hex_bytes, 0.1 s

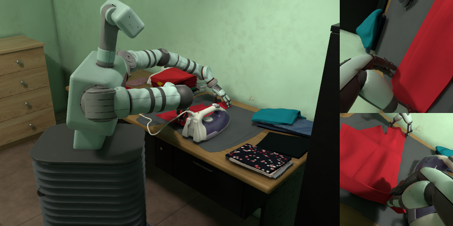R 46 735 1497, -16 98 15, 87 7 48, 0, tips 12 36 105, 19 44 106, 4 40 105. L 290 773 1771, 25 95 20, -69 3 72, 77, tips 12 5 104, 18 -88 104, 3 -81 105. Camera 788, 0 42 91, 100 1 0

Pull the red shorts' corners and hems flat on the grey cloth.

800800800800800800FFF80080080080080080080080080080080180080080080000080080080080282C80C800800800
